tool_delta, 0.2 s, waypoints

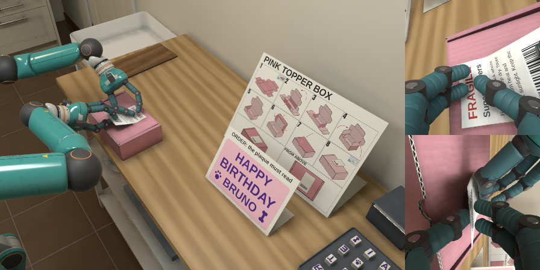R -288 811 919, 72 49 50, 38 -87 31, 2, tips 0 -9 146, 12 10 146, -12 10 146. L -222 823 968, 57 65 -50, -82 38 -43, 4, tips 0 10 144, 12 -11 147, -12 -12 146. Base. Camera 912, 0 69 72, 100 0 0

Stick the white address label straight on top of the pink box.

R499502500502500500519t500487499i500508500m500509500 L490504507497498499506t500507503i500500500m500502501 B500500500
